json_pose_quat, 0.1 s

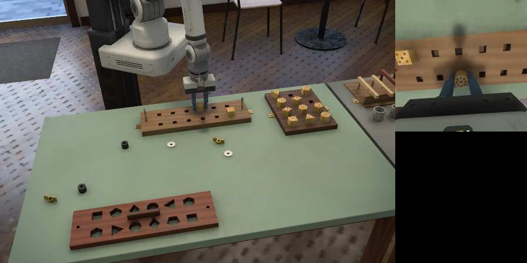R 361 -203 818, 0 0 -100, -84 -55 0, 31. Base. Camera 863 -1296 1642, -34 71 -62, 92 40 -4
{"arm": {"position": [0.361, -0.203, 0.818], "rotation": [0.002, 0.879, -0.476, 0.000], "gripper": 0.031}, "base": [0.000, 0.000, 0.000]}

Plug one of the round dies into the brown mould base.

{"arm": {"position": [0.361, -0.203, 0.816], "gripper": 0.041}}
